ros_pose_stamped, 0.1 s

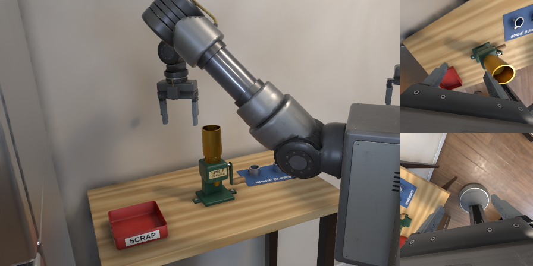R 456 29 1113, 0 0 -100, 0 -100 0, 110. L 261 649 1095, 0 0 -100, 13 -99 0, 85. Camera -648 154 1436, 85 40 -35, 41 -91 -6
right_pose: {position: {x: 0.4558, y: 0.0289, z: 1.1135}, orientation: {x: 1.000, y: 0.000, z: 0.000, w: 0.000}}
right_gripper: {position: 0.1100}
left_pose: {position: {x: 0.2615, y: 0.6485, z: 1.0947}, orientation: {x: 0.998, y: 0.064, z: 0.000, w: 0.000}}
left_gripper: {position: 0.0846}

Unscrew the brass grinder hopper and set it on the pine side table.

right_pose: {position: {x: 0.4556, y: 0.0292, z: 1.1134}, orientation: {x: 1.000, y: 0.000, z: 0.000, w: 0.000}}
left_pose: {position: {x: 0.2658, y: 0.6226, z: 1.1057}, orientation: {x: 0.985, y: -0.173, z: 0.000, w: 0.000}}
